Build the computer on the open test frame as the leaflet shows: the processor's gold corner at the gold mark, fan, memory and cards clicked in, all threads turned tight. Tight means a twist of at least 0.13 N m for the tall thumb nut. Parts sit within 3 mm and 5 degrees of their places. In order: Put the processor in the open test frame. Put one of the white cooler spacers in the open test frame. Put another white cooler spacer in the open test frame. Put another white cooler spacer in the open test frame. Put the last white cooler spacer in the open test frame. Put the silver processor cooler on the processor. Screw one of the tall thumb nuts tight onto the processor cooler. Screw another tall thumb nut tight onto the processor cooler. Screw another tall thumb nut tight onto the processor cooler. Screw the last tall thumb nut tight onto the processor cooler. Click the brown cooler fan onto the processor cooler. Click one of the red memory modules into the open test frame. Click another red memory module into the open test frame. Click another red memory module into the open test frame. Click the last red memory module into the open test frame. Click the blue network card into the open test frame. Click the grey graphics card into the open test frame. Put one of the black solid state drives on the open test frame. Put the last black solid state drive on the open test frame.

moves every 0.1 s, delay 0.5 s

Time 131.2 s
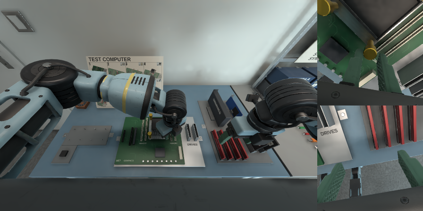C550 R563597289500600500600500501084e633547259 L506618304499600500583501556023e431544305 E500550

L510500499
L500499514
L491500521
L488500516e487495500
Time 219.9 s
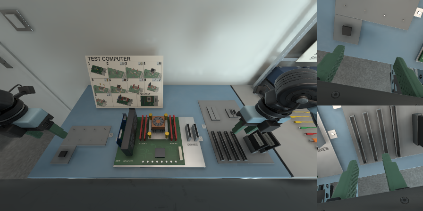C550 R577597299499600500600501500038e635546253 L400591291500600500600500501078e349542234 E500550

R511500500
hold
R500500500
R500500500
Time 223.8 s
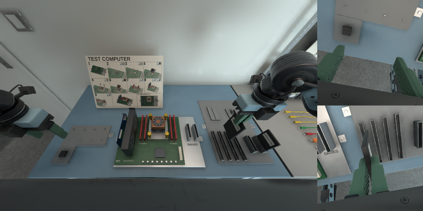C550 R567590305500600500600500500006e632545261 L400591291500600500600500501078e349542234 E500550

R468518506
R486521503
R497515500
hold
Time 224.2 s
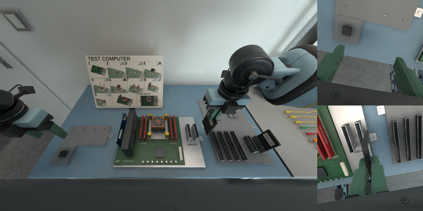C550 R544589310500600500600500500006e617544281 L400591291500600500600500501078e349542234 E500550

hold
hold
hold
hold
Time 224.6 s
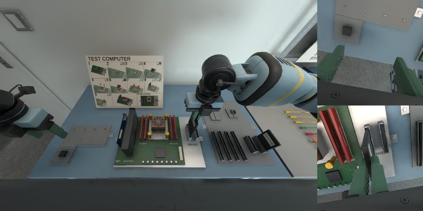C550 R532595312500600500600500500006e605548291 L400591291500600500600500501078e350542234 E500550

R500505501
R500510501
R500512501
R500511501
R500515500
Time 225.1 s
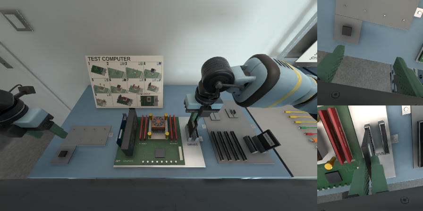C550 R532597312500600500600500500006e605548290 L400591291500600500600500501078e349542234 E500550

R500519500
R500520500
R500517500
R500513500
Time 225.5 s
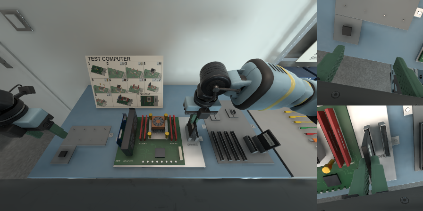C550 R532601312500600500600500500006e605550290 L400591291500600500600500501078e349542234 E500550

R500508500
R500504500
hold
hold
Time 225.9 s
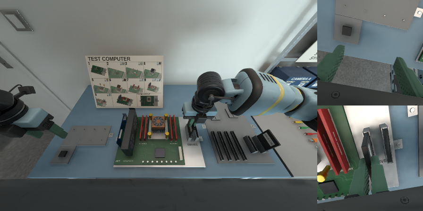C550 R532609312500600500600500500006e605554290 L400591291500600500600500501078e349542234 E500550

R500500500
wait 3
R500500500500500500518
hold
hold
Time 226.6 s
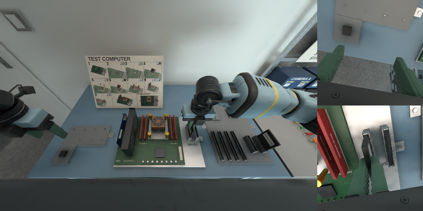C550 R532611312500600500600500500006e605556290 L400591291500600500600500501078e349542234 E500550

hold
R500495500
R500483500
R505472499
R519466496
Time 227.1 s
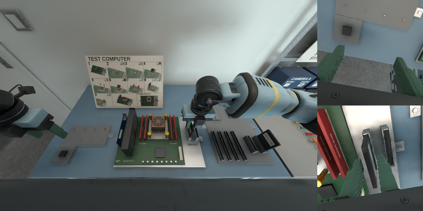C550 R532611312500600500600500500024e605556290 L400591291500600500600500501078e349542234 E500550

R533469493
R545480491
R551492490
R553499490
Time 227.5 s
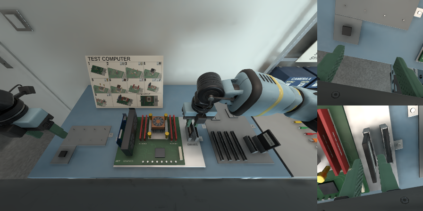C550 R532606312500600500600500500024e605555290 L400591291500600500600500501078e349542234 E500550

R553501490
R553502490e530494453
R554502490e526494451
R553502490e522495451
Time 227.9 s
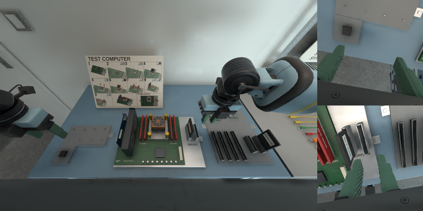C550 R548596309500600501600500500024e616549282 L400591291500600500600500501078e349542234 E500550

R553503490
R553503489
R554502490
R553502490500501500500
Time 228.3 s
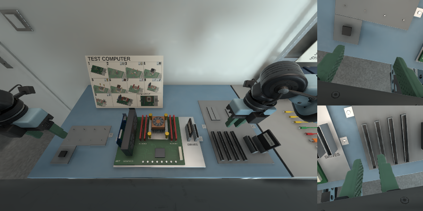C550 R571596305499600500600501500024e631547262 L400591291500600500600500501078e349542234 E500550

R548501491
R537501493
R524501495
R511501498
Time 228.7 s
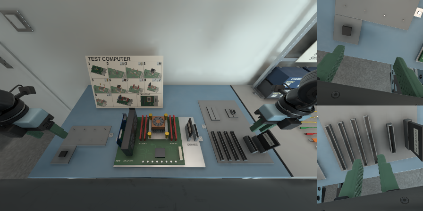C550 R594597300500600500600500500024e639545241 L400592291500600500600500501078e349542234 E500550

hold
R500500500
hold
hold
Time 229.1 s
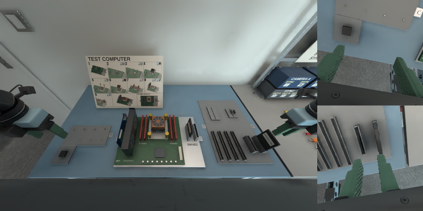C550 R612598297499600500600501499024e641543227 L400591292500600500600500501078e349542234 E500550

R502510503500500500497
R504520505
R505525505
R504525504
R502522502
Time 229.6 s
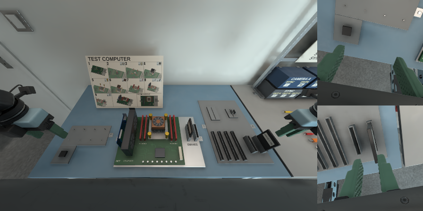C550 R614598296500600500600500499024e641543225 L400592291500600500600500501078e349542234 E500550

R500517501
R500510500
R500504500
hold
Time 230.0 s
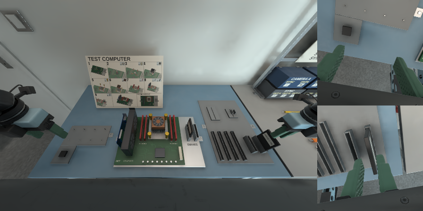C550 R616606298500600500600500499021e641544226 L400592291500600500600500501078e349542234 E500550

hold
R500500500500499500479
hold
hold
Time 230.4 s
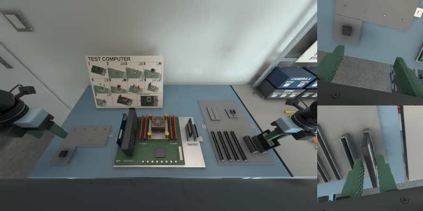C550 R616612299500600500600500499021e641544227 L400592291500600500600500501078e349542234 E500550

hold
hold
hold
R500488500
R499477500
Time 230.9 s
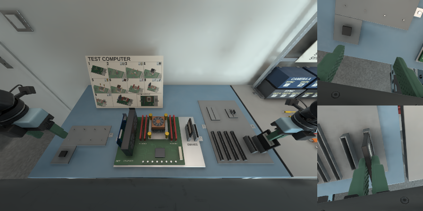C550 R616612299500600500600500500006e641544227 L400592291500600500600500501078e349542234 E500550

R497469500
R493466501
R479467504
R465472507
R456481509
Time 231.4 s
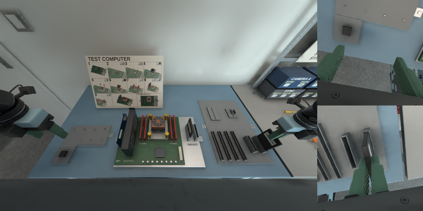C550 R616609299500600500600500500006e641544227 L400592291500600500600500501078e349542234 E500550

R452489509e495502536
R450494509e491501540
R449495509500500500500e488501543
R449497508e485503544
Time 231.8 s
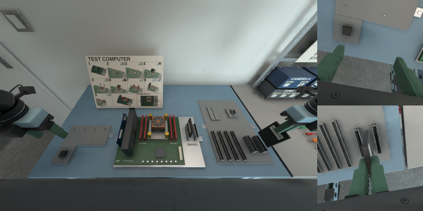C550 R609595300500600501600500500006e641543228 L400591292500600500600500501078e349542234 E500550

R450497509e482501544
R450497509
R449497509
R449498509
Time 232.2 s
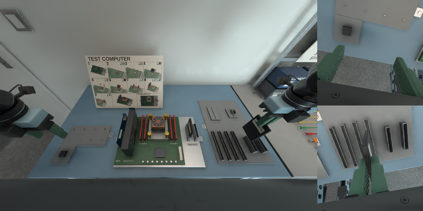C550 R591591303500600500600500500006e639544243 L400591291500600500600500501078e349542234 E500550

R450499509
R452505509e467500538
R457512508
R473517505
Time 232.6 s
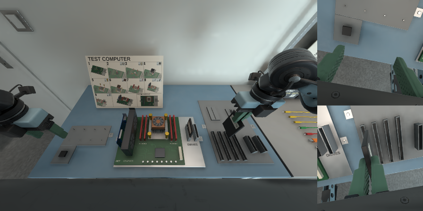C550 R567589307500600500600500500006e631545262 L400591291500600500600500501078e349542234 E500550

R489520502
R498513500
hold
R500500500
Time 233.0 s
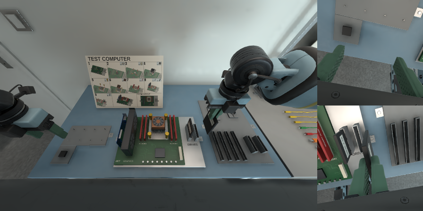C550 R546590311500600500600500500006e617545280 L400591291500600500600500501078e349542234 E500550

hold
hold
hold
R501505500
